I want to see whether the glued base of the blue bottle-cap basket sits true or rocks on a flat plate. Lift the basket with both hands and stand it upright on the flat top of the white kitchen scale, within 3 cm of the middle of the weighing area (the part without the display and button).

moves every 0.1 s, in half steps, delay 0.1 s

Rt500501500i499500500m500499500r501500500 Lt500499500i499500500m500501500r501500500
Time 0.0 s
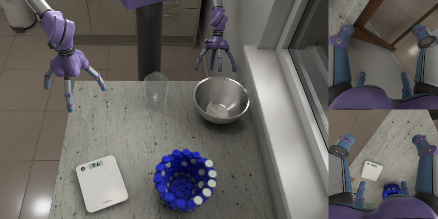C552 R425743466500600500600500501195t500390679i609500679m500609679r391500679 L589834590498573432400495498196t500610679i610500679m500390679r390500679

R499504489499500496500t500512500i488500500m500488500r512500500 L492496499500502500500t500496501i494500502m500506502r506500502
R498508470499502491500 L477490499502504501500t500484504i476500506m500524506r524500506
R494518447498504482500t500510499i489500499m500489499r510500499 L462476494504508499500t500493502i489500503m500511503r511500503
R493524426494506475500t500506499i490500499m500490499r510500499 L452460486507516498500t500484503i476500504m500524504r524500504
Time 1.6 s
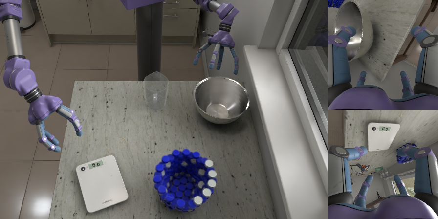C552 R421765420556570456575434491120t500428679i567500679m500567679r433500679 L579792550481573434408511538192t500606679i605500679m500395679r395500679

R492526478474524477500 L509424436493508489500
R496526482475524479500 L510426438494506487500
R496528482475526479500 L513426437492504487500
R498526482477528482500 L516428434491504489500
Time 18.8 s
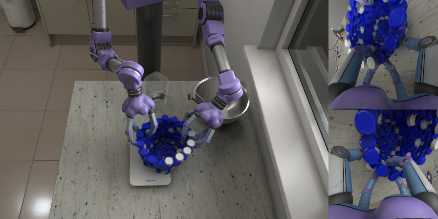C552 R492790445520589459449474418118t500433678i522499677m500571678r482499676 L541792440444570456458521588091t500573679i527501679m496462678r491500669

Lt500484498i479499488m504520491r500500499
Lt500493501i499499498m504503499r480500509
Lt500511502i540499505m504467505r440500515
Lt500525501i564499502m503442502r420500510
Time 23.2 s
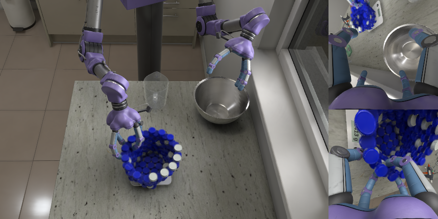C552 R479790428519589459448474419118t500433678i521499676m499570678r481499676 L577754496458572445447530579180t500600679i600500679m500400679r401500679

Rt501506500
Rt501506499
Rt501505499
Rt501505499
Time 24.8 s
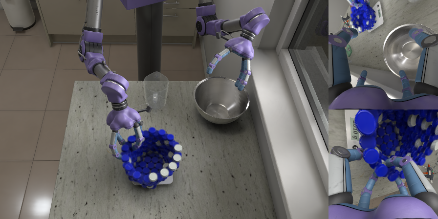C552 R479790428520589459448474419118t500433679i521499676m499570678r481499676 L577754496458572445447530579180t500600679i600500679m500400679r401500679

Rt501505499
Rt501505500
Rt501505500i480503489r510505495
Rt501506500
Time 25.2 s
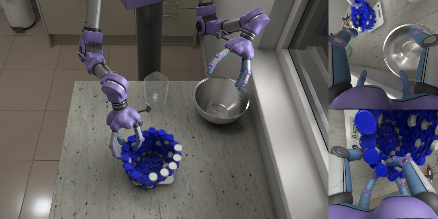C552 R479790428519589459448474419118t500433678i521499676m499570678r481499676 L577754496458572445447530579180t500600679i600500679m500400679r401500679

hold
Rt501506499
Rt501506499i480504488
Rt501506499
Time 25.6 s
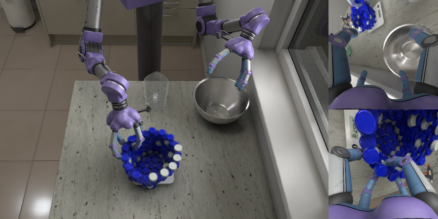C552 R479790428520589459448474419118t500433678i521499676m499570678r481500676 L577754496458572445447530579180t500600679i600500679m500400679r401500679

Rt501506500m503477497r508501496
Rt501507500r507498497
Rt501507500i481505489
hold
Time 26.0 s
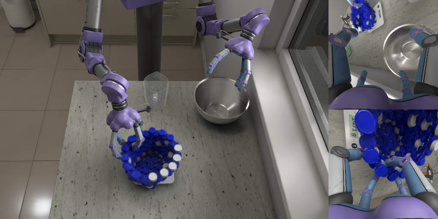C552 R479790428519589459448474419118t500432679i521499676m498570678r483503675 L577754496458572445447530579180t500600679i600500679m500400679r401500679

Rt501507499m504478497r506497496
hold
hold
Rt501507499i480506489r506496497
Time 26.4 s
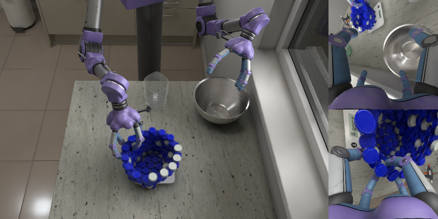C552 R479790428519589459448474419118t500432679i521499676m499570678r483502675 L577754496458572445447530579180t500600679i600500679m500400679r401500679

hold
hold
Rt501508499i481506488r506495497
Rt501506499i486504492m503485498r504497498
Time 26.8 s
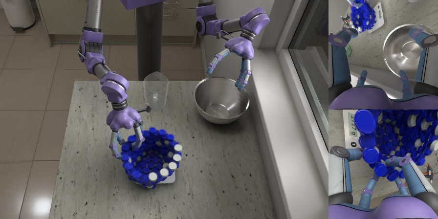C552 R479790428520589459448474419118t500432678i520499676m498569678r483501675 L577754496458572445447530579180t500600679i600500679m500400679r401500679

Rt500502500i496501498m501496500r501499499
Rt500499500i501500500m500501500r499500500
Rt500497500i503500500m500504500r496500500
Rt500495500i506500500m500505500r492500501
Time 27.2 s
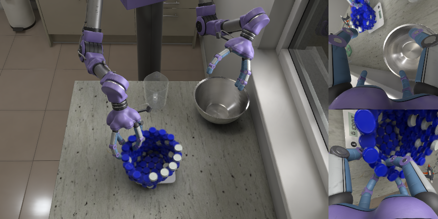C552 R479790428520589459448475419120t500431678i522499677m499570678r483502675 L577754496458572445447530579180t500600679i600500679m500400679r401500679

Rt500482500i535501501m501518501r465499503
Rt500475501i553501503m501527501r446499504
Rt500471501i562501502m501532501r436499503
Rt500485501m501519500r454499500
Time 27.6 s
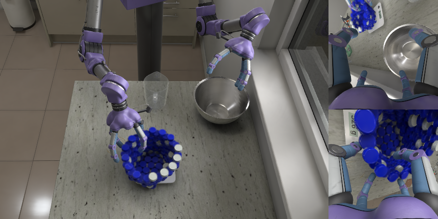C552 R479791428520589460448475418166t500408679i562500680m499593679r441501680 L577754496458572445447530579180t500600679i600500679m500400679r401500679

Rt500493499i522500498m500505499
Rt500502499m500494499
Rt500506499m500492499
R498496499t500508500m500492500
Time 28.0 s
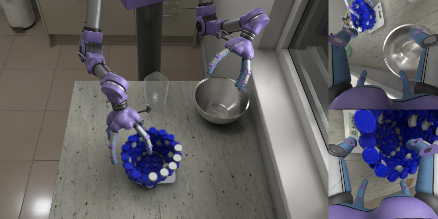C552 R479790428520589460448475418187t500397679i594500679m500603679r407500679 L577754496458572445447530579180t500600679i600500679m500400679r401500679

R487490502m500494500
R472478508m500497500
R463454515
R460432518
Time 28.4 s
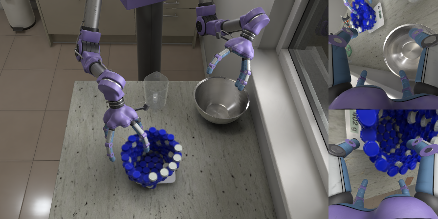C552 R475787429520589460447475419171t500405679i594500679m500595679r406500679 L577754496458572445447530579180t500600679i600500679m500400679r401500679

R466418525
R474412527
R480412529
R482420530
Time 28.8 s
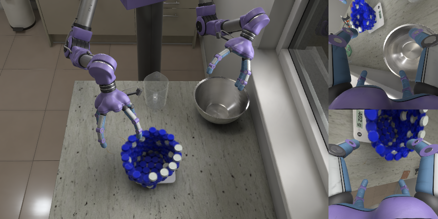C552 R469771434520589459447475419170t500405679i594500679m500595679r406500679 L577754496458572445447530579180t500600679i600500679m500400679r401500679

R485440525
R492460516
R497480508
hold
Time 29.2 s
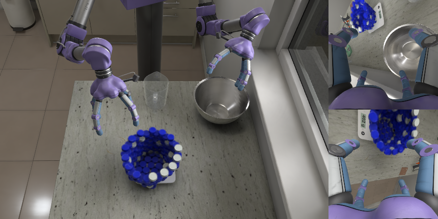C552 R466758439520589460448475419170t500405679i594500679m500595679r406500679 L577754496458572445447530579180t500600679i600500679m500400679r401500679

R500500500
hold
R501504498
R503518492
R507536485
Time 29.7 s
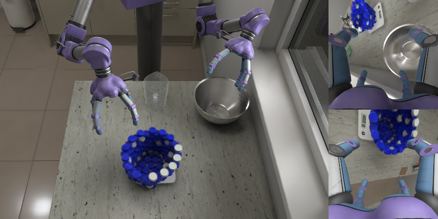C552 R466758439520589460448475419170t500405679i594500679m500595679r406500679 L577754496458572445447530579180t500600679i600500679m500400679r401500679

R513560475
R519578468
R523590468
R527592471
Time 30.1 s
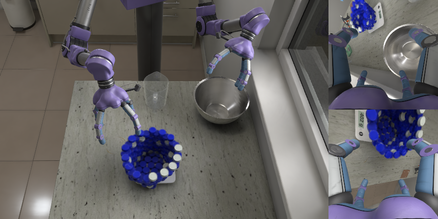C552 R468767435520590461448476418170t500405679i594500679m500595679r406500679 L577754496458572445447530579180t500600679i600500679m500400679r401500679

R531582477
R535568482
R534544488
R528522492
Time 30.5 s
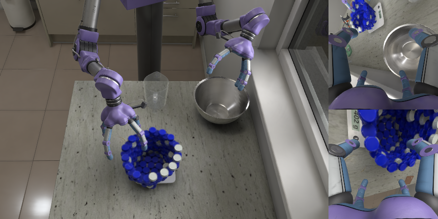C552 R475787429520590461448476418170t500405679i594500679m500595679r406500679 L577754496458572445447530579180t500600679i600500679m500400679r401500679

R516508497
hold
hold
Ri499500500m500498500r501500500
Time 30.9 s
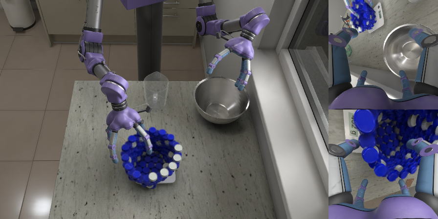C552 R479790428520590460448475418170t500405679i594500679m500595679r406500679 L577754496458572445447530579180t500600679i600500679m500400679r401500679

Rt500511500i488500500m500487500r512500500
hold
Rt500510500i488500500m500488500r512500500
Rt500505500i488500500m500487500r512500500
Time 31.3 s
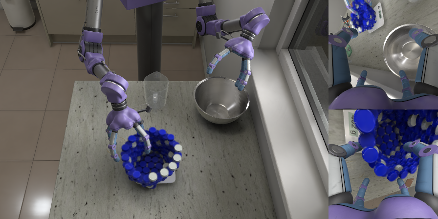C552 R479790428520589460448475418152t500414679i585500679m500585679r415500679 L577754496458572445447530579180t500600679i600500679m500400679r401500679

Rt500504500i488500500m500487500r512500500
Rt500505500i488500500m500488500r512500500
Rt500508500i488500500m500488500r512500500
Rt500509500i488500500m500494500r512500500
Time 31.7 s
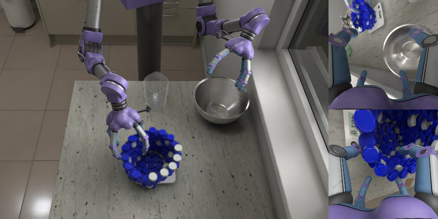C552 R479790428520589460448475418129t500421679i570500679m500569679r430500679 L577754496458572445447530579180t500600679i600500679m500400679r401500679

Rt500509500i488500500m500502500r512500500
Rt500511500i488500500r512500500
Rt500499500i488500500r512500500
Ri488500500r512500500
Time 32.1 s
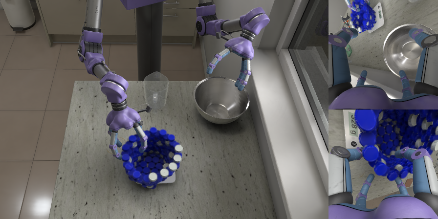C552 R479790428520589460448475418119t500431679i557500679m500569679r443500679 L577754496458572445447530579180t500600679i600500679m500400679r401500679

Ri488500500r512500500
Ri488500500r513500500
Ri488500500r513500500
Ri487500500r513500500
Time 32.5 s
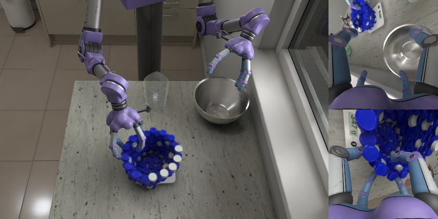C552 R479790428520589460448475418123t500427679i541500679m500570679r460500679 L577754496458572445447530579180t500600679i600500679m500400679r401500679

Ri487500500r513500500
Ri487500499r513500499
Ri487500499r513500499
Rt500505499i495500497m500493499r505500497
